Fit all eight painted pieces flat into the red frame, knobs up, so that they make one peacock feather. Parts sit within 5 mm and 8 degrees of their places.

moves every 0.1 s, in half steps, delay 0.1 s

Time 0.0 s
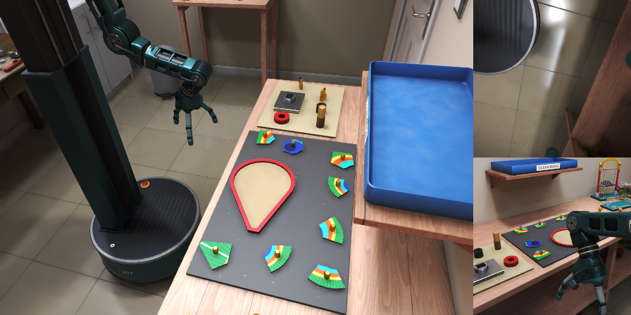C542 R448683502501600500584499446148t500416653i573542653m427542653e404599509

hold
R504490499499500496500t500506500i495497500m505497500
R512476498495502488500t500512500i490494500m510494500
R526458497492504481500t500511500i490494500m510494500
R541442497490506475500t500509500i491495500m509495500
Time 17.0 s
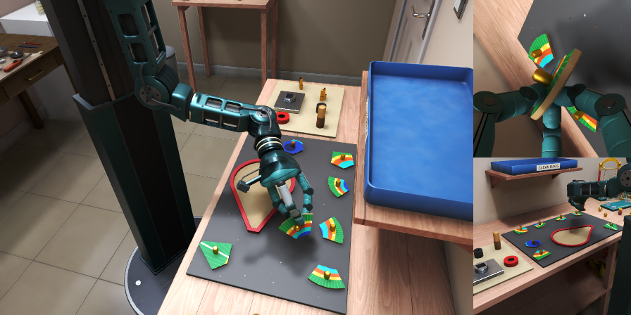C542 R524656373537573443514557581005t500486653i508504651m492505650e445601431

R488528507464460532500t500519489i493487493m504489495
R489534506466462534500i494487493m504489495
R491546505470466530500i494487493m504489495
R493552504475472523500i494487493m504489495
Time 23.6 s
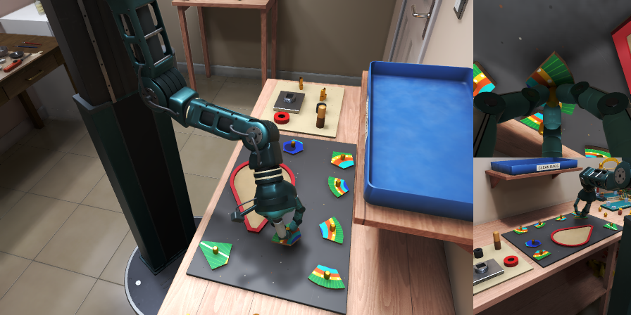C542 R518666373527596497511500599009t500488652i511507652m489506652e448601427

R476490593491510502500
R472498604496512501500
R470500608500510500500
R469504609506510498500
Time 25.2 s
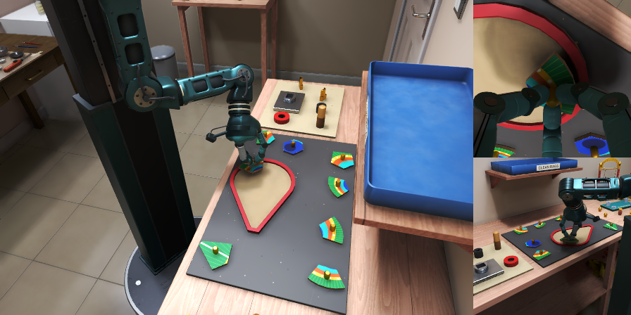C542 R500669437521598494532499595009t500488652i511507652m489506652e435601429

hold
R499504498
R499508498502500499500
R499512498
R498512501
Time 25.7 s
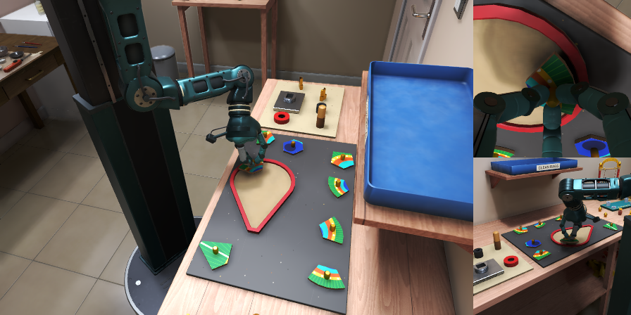C542 R500670437521598494532499595009t500488652i511507652m489506652e435601429

R498510504
R499508506t500509495i488493493m512493493
Rt500503499i496497498m504497498
R500502500t500499500i501500500m499500500
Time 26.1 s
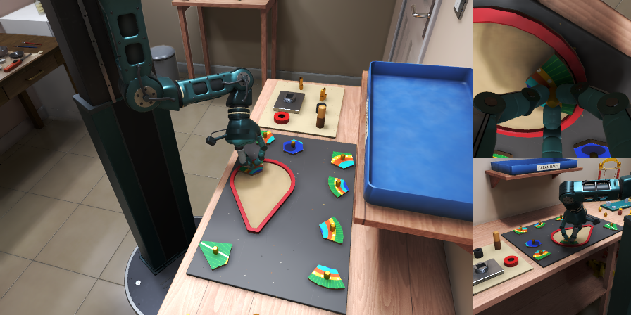C542 R499672438521598495532498595009t500488652i511507652m489506652e435601429

Rt500499500i501501500
R500496500t500498500i501501500m499501500
Rt500498500i502501500m498501500
Rt500496499i503502499m497502499
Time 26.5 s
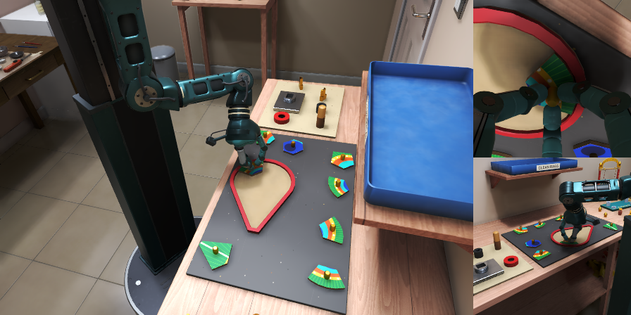C542 R499672438521598495532498595013t500485652i513508653m487507653e435601429

Rm497502500
Rt500498500i502501500
Rt500499501
R499490498
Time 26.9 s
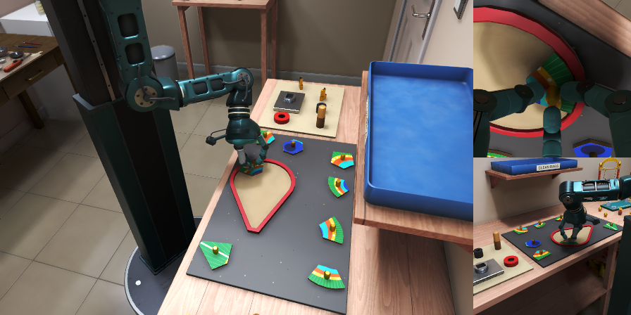C542 R499672438521598495532498595020t500482652i516509652m484509652e435601429

R499478498t500499500
R499470498
R499472496500502500500
R493482480502510499500
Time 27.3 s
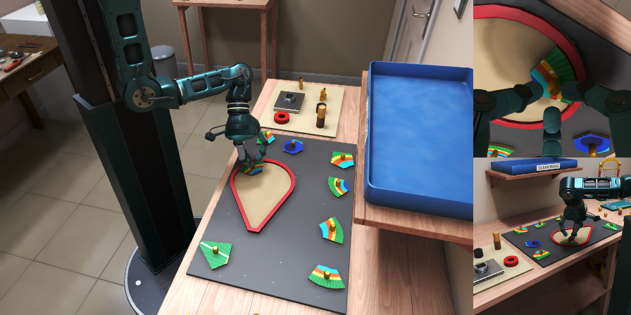C542 R499668438521598495532498595021t500481652i517510652m484509652e434601428

R485494460503522497500
R476500437503534495500
R472500422505542493500
R470500413504546492500
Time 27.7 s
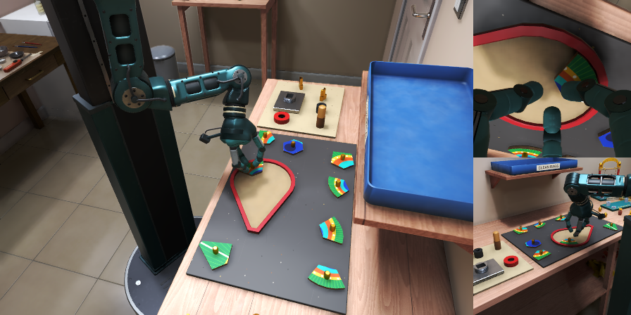C542 R496666428523597493548495588021t500481652i517510652m484509652e430600428

R468500412502548493500
R470500413501548494500
R471500418500546497500
R472500417499546498500
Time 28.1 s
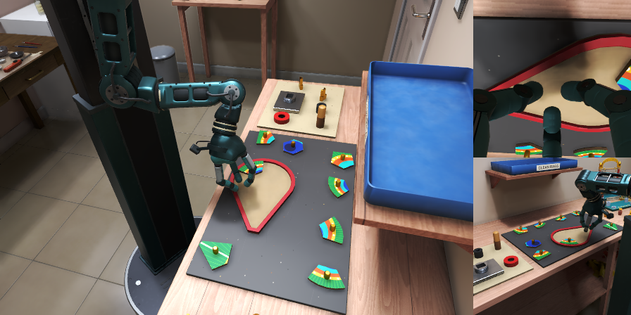C542 R490666410524596488574490567021t500481652i517510652m484509652e424599432

R474500415498546501500
R473498411498548504500
R471498409499550506500
R469500403499554506500
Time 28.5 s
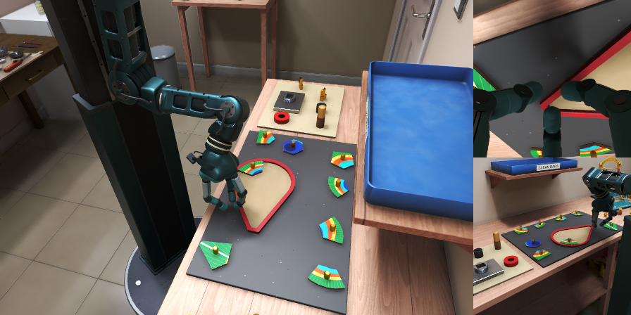C542 R484666392518597481592491539021t500481652i517510652m484509652e428600436

R469500401502556509500
R472498407502550509500
R478498420502542509500
R482504444501530507500
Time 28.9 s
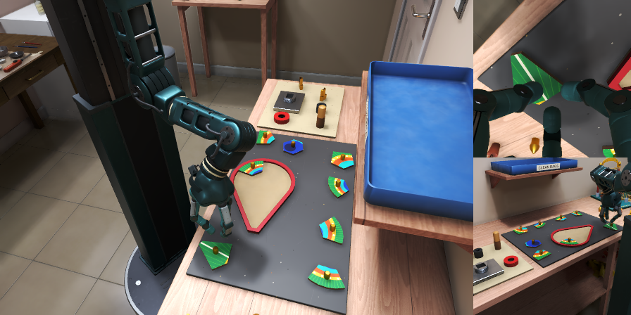C542 R477666373505597478600495503021t500481652i517510652m484509652e442601431

R489508465499520506500
R494506484500510503500
hold
hold
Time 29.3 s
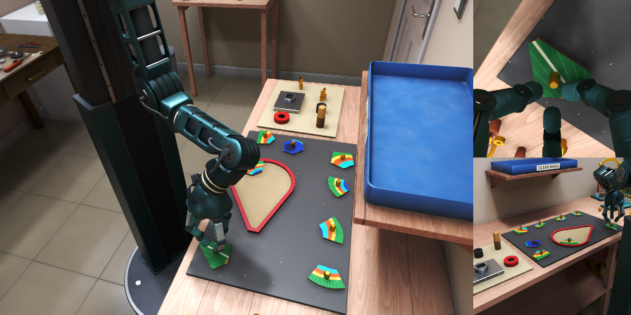C542 R475667366500598479599498490021t500481652i517510652m484509652e448600424

hold
R501516502501500502500
R500530503
R500532503
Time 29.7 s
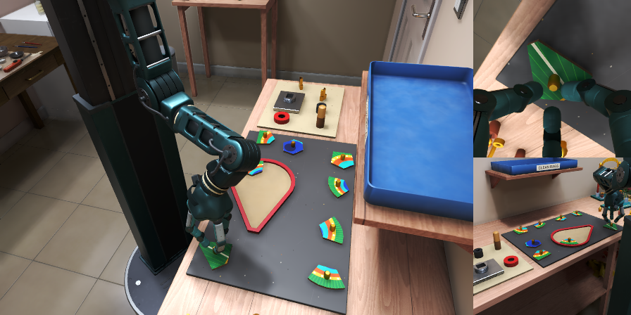C542 R475669366499598479600499490021t500481652i517510652m484509652e448600424

R498524501t500502500i498499500m502499500
R500514500t500504500i496498500m504498500
R500508500t500504500m504497500
Rt500504500i496498500m505497500
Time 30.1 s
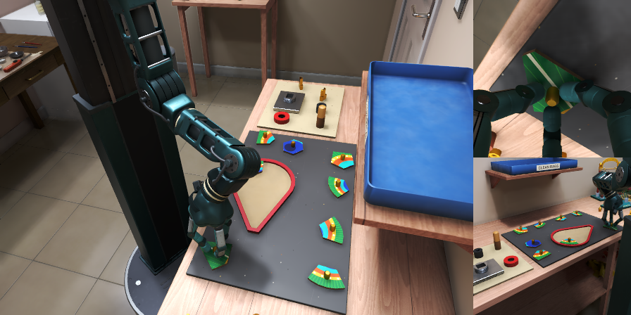C542 R475674366499598479600499490016t500483652i514508652m486508653e449600423

Rt500504500i496498500m505497500
Rt500502500i496498500m501500500
Rt500504498i494497497m506497496
Rt500509495i489493493m512493492
Rt500513493i484491489m517490489
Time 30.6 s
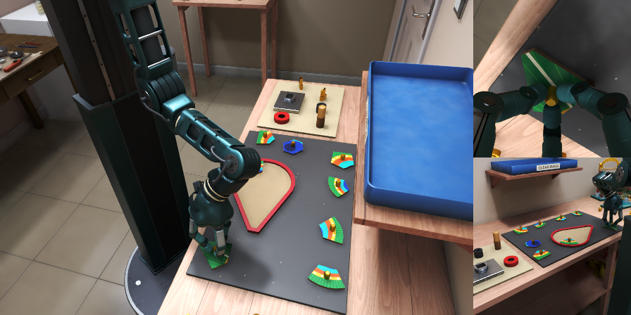C542 R475674366499598479600499490011t500486653i512507653m488507653e449600423

hold
R500492500t500511494
R500482500i486492491
R500470500497500500500
